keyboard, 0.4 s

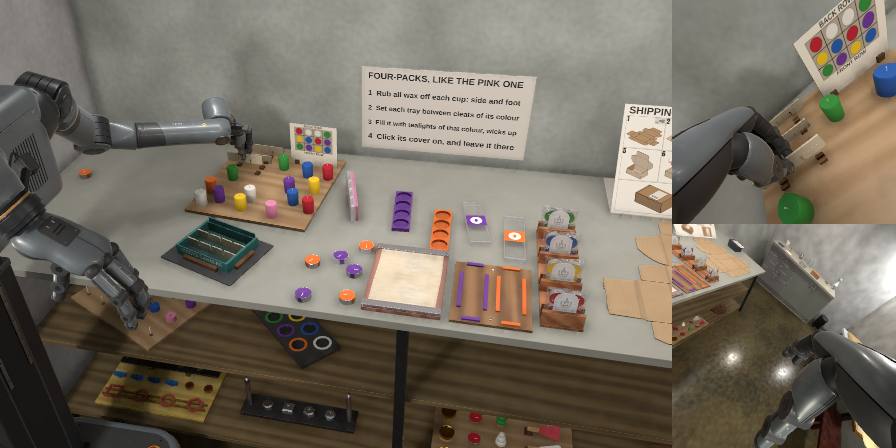R -323 566 635, 0 100 0, 98 0 -19, 96, tips 17 -13 122, 29 106 123, 6 107 125, -18 107 121. L -313 1003 1781, 0 100 0, -33 0 -95, 0, tips 16 -41 123, 24 -55 125, 6 -55 125, -13 -41 59. Base. Camera 1883, -2 58 81, 100 3 0

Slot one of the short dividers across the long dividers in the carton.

L> a2 r34 s60 e15 l1 ring 0 -2 -3
